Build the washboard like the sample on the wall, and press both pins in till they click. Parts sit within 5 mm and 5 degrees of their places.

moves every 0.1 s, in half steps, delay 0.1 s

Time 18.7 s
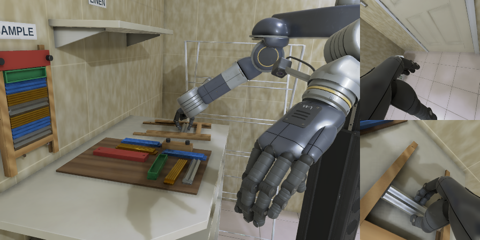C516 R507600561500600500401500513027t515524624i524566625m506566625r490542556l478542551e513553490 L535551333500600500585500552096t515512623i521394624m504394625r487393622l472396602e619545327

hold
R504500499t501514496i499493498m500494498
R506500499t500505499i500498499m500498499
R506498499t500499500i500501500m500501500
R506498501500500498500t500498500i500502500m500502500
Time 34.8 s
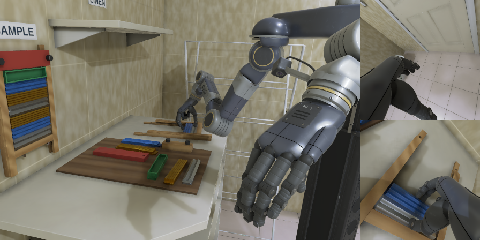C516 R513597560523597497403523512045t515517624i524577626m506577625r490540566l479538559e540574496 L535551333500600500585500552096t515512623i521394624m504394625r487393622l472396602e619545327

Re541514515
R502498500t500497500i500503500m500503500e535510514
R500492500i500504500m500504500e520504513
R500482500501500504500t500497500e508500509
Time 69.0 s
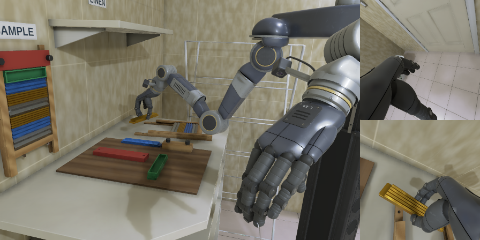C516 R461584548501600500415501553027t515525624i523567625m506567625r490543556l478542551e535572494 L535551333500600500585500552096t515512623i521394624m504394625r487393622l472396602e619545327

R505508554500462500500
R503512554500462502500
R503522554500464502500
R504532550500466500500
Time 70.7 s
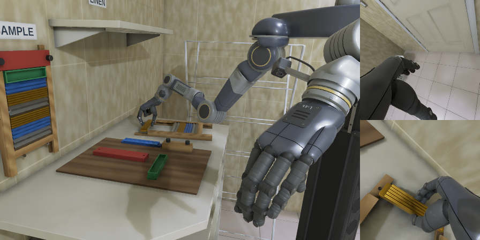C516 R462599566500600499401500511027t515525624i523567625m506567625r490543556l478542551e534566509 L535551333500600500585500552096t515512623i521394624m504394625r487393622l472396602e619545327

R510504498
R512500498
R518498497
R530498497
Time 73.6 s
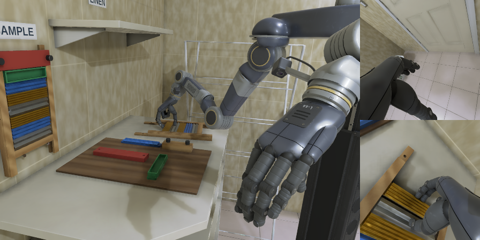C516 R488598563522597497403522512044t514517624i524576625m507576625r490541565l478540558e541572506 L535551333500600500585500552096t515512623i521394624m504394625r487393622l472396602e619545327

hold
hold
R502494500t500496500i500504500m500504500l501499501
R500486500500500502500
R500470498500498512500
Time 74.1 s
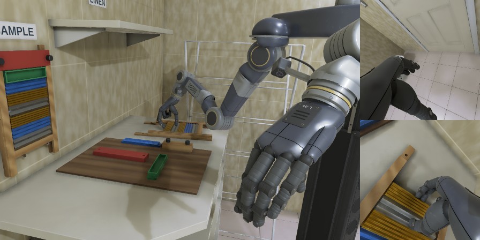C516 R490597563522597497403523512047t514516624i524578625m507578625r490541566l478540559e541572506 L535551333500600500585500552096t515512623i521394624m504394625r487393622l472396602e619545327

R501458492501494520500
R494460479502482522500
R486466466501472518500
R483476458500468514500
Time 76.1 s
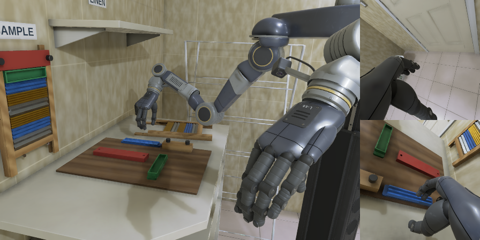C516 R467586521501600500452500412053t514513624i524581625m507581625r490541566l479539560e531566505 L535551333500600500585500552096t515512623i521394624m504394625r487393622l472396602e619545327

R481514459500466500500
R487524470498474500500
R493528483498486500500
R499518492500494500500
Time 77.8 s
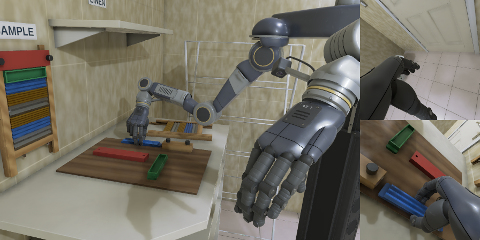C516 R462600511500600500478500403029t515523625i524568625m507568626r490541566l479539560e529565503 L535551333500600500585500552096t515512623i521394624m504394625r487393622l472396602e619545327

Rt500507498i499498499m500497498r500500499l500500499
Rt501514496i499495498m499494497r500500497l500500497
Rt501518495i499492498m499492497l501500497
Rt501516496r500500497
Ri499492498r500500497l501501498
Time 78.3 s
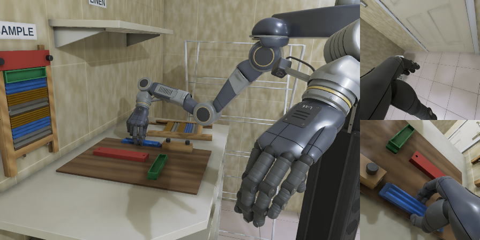C516 R462600511500600500478500403027t515525624i523568625m506567625r490541563l479539557e529565503 L535551333500600500585500552096t515512623i521394624m504394625r487393622l472396602e619545327

R502494500l500500498
R502476502r500500497l500500498
R503454506498504502500l500500498
R502444522498518502500r500501497l500501498
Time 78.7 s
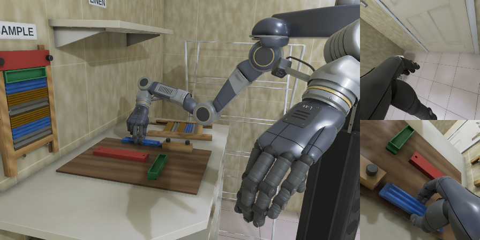C516 R462598511500600500478500403027t515525624i523567625m506567625r490540560l479539555e529565503 L535551333500600500585500552096t515512623i521394624m504394625r487393622l472396602e619545327

R502444538500530500500
R502458546500534500500
R502472548500536500500r499501498l500501499
R502482548500538500500
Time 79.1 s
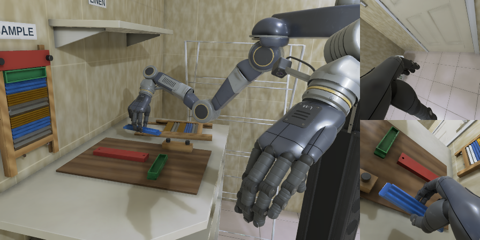C516 R462587518499600500459499409027t515525624i523567625m506567625r491541558l479540553e528564505 L535551333500600500585500552096t515512623i521394624m504394625r487393622l472396602e619545327

R500488549500538500500
R502492548500536500500
R502492548500536500500
R502494548502538500500
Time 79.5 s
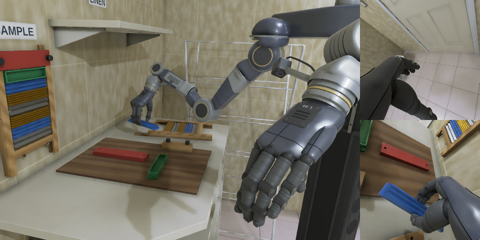C516 R462585529499600499435499424027t515525624i523567625m506567625r490542556l478541552e529564507 L535551333500600500585500552096t515512623i521394624m504394625r487393622l472396602e619545327

R502496548502538500500
R502498550500536500500
R500498549500536502500
R500498549500538502500
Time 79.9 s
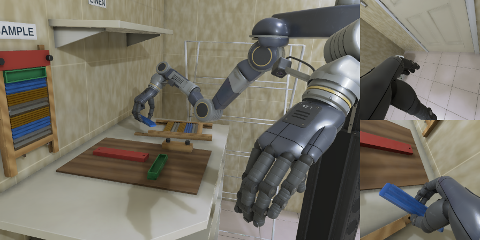C516 R462584539500600500418500443027t515525624i523567625m506567625r490542556l478541552e530564509 L535551333500600500585500552096t515512623i521394624m504394625r487393622l472396602e619545327

R502500548502538500500t500516496i500492498r500501499l500501499
R502502548502536500500
R502504548500536500500
R502506548500536500500
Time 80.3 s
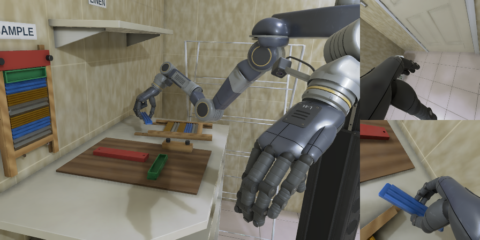C516 R462585551500600500404500473027t515525624i524567625m506567625r490543556l478542551e531564509 L535551333500600500585500552096t515512623i521394624m504394625r487393622l472396602e619545327

R500510549502538502500
R500520549502538502500
R501530544500534500500
R503536528500522500500
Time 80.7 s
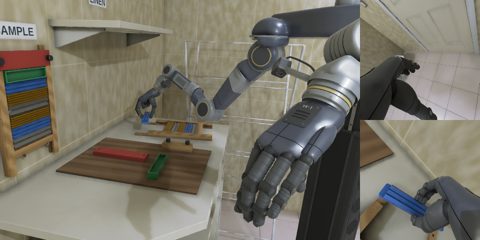C516 R461588562500600500400500501027t514525624i524567625m506567625r490543556l478542551e532565510 L535551333500600500585500552096t515512623i521394624m504394625r487393622l472396602e619545327

R504536511500510500500
R502522502
R502506500
hold
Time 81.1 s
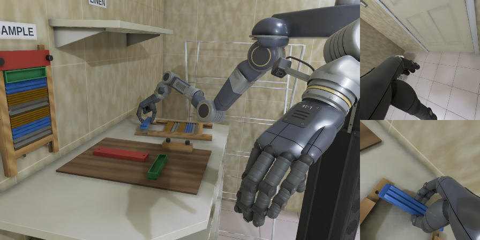C516 R461595566500600500401500512027t514525624i524567625m506567625r490543556l478542551e533566509 L535551333500600500585500552096t515512623i521394624m504394625r487393622l472396602e619545327

hold
hold
hold
R504496499
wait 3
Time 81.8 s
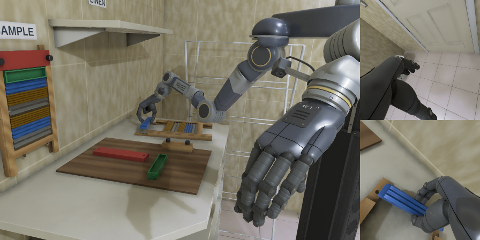C516 R461595566500600500401500512027t514525624i524567625m506567625r490543556l478542551e533566509 L535551333500600500585500552096t515512623i521394624m504394625r487393622l472396602e619545327

R506508499
R508518499498502502500
R508520499
R506516499
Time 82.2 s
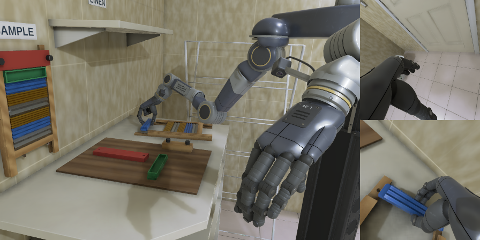C516 R462598566499600499401499513027t514525624i524567625m506567625r490543556l478542551e534567508 L535551333500600500585500552096t515512623i521394624m504394625r487393622l472396602e619545327

R506510499500500500500t502516496
R510504498
R514500498
R518498497
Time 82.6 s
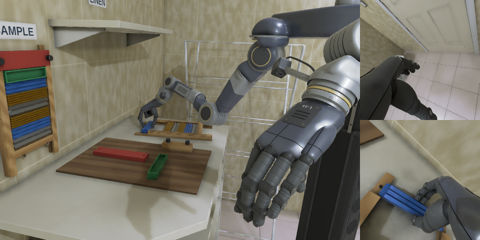C516 R463600566499600499401499513027t515525624i524567625m506567625r490543556l478542551e535568508 L535551333500600500585500552096t515512623i521394624m504394625r487393622l472396602e619545327

R526498498
R534498496
R535498494
R532496497
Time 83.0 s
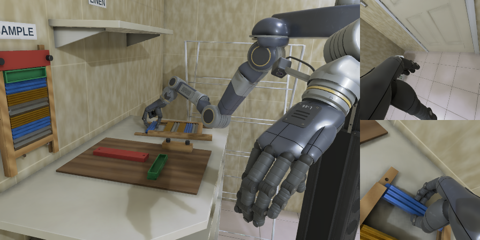C516 R469600565499600499401499513027t515525624i524567625m506567625r490543556l478542551e538570506 L535551333500600500585500552096t515512623i521394624m504394625r487393622l472396602e619545327

R520498497
hold
hold
hold
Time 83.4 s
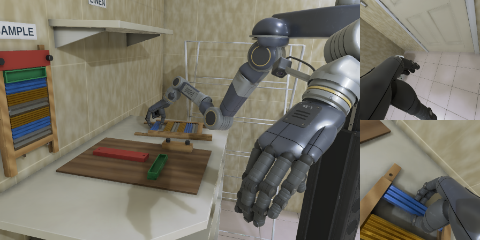C516 R472600565499600499401499513027t515525624i524567625m506567625r490543556l478542551e540572505 L535551333500600500585500552096t515512623i521394624m504394625r487393622l472396602e619545327

hold
R504498501t502512497i499494498m500494498
R506498501t501504499i500498499m500498499
R506498499t500499500i500501500m500501500
R506498499500500498500t499498500i500502500m500502500
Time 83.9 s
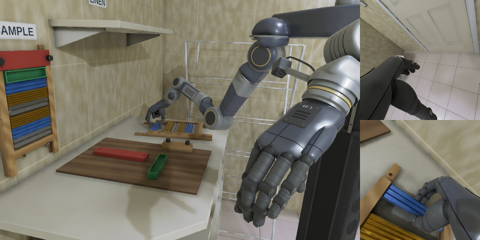C516 R473600565499600499401499513028t515525624i524567625m506567625r490543556l478542551e540572505 L535551333500600500585500552096t515512623i521394624m504394625r487393622l472396602e619545327

R502494500499500492500t500497500i500503500m500503500
R500492500497500484500t500496500i500504500m500504500
R498490500498498476500t500495500i500506500m500506500r500499504l500498503
R500488502497498472500m500505500r500499503l500499503
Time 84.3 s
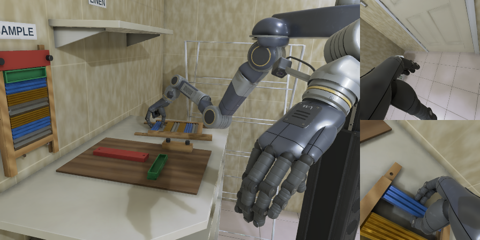C516 R473599565506600498401506513035t515521624i524571625m506571625r490543556l478542551e538570506 L535551333500600500585500552096t515512623i521394624m504394625r487393622l472396602e619545327

R510490500498498478500r500498506l501498505
R520492499500500488500r500499504l501499503
R530496497499500494500
R534498496r500500502l500500502
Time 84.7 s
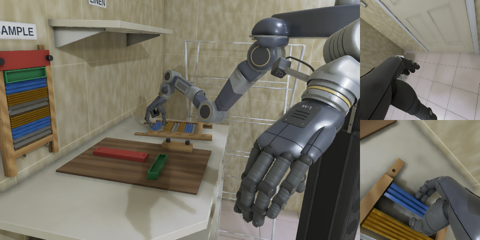C516 R475598565522598497403522512043t515518624i524576625m506576625r490541562l478540556e535566510 L535551333500600500585500552096t515512623i521394624m504394625r487393622l472396602e619545327

R532498497r500500502
R526498496r500500502l500500502
R516498497r500500502
R506498499r500500502l501500501
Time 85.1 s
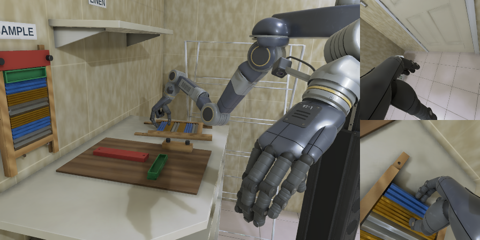C516 R482598564523597497403523512043t515518624i524576625m506576625r490541564l478540558e538569509 L535551333500600500585500552096t515512623i521394624m504394625r487393622l472396602e619545327

Rl501500501
Ri500500501
Rt500496500i499504501m500503500
R502492500m500504500
R500484500500500502500i500503500m500504500
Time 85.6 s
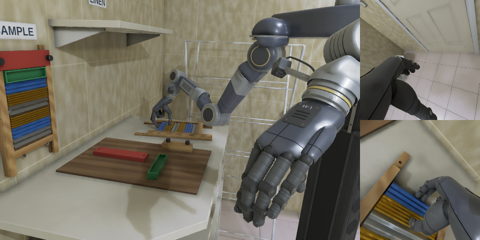C516 R482597564523597497403523511046t515517624i524578626m506578625r490541566l479540559e538569508 L535551333500600500585500552096t515512623i521394624m504394625r487393622l472396602e619545327

R500468498502500512500m500501500
R504452487504500522500i500500499
R507446456502500524500
R508450426502500524500
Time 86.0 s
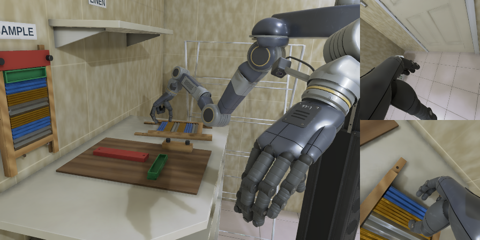C516 R482593564517599498402517512052t515514624i524581626m506581625r490541566l479540559e538570507 L535551333500600500585500552096t515512623i521394624m504394625r487393622l472396602e619545327

R508464405501502518500
R507480397502502510500
R504492394
R504496392498502500500
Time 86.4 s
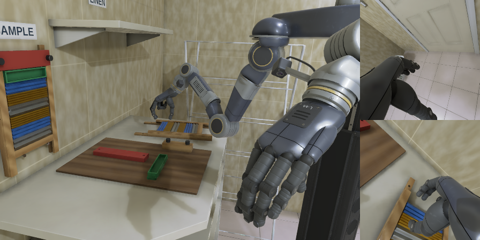C516 R482583543500600500401500513052t515514624i523580625m506581625r490541566l479540559e546577495 L535551333500600500585500552096t515512623i521394624m504394625r487393622l472396602e619545327

R504498392
R504500392
R504500392
R504500392500502500500
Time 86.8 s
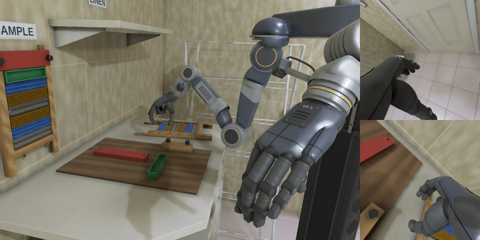C516 R483583519500600500401500514052t515514624i523580625m506581625r490541566l479540559e556582486 L535551333500600500585500552096t515512623i521394624m504394625r487393622l472396602e619545327

R504500394
R504500394498502500500
R504500392
R504502392
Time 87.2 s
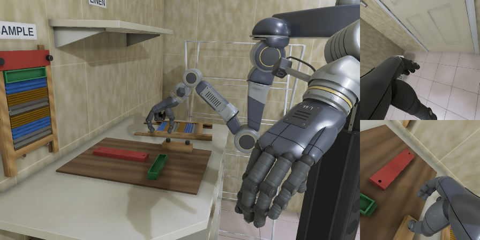C516 R483583494500600500401500515052t515514624i523580625m506581625r490541566l479540559e565583482 L535551333500600500585500552096t515512623i521394624m504394625r487393622l472396602e619545327

R504504394
R503510398500502500500
R502520404
R504528414498502500500
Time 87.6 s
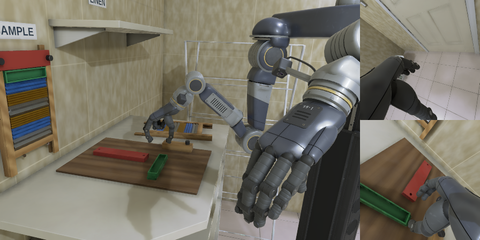C516 R484584470500600500401500516052t515514624i523580625m506581625r490541566l479540559e567583481 L535551333500600500585500552096t515512623i521394624m504394625r487393622l472396602e619545327

R503536447
R503536479
R501522496
hold
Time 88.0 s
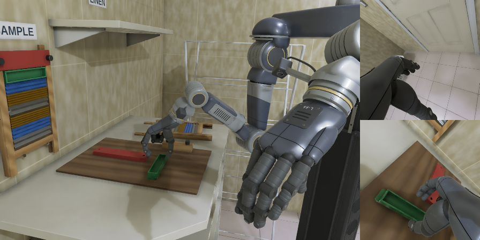C516 R484591457500600500401500517052t515514624i523580625m506581625r490541566l479540559e569584481 L535551332500600500585500552096t515512623i521394624m504394625r487393622l472396602e619545327

R500500502
hold
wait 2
R501500504
hold
